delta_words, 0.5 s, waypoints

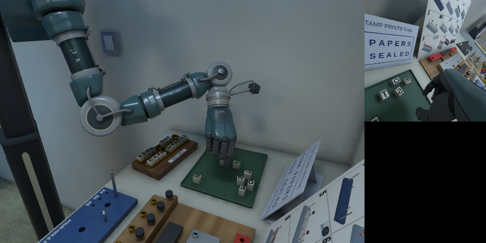R 108 355 536, -1 100 2, 2 3 -100, 14, tips 15 26 124, 15 68 125, 7 44 74, -10 40 66, -21 39 60. Base. Camera 439, -1 41 91, 100 2 0

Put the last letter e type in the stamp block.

R right 38 down 33 near 42 tipnear 1 cw 31 close 1t500500500i500499500m500500500r500500500l501500499 B500500500
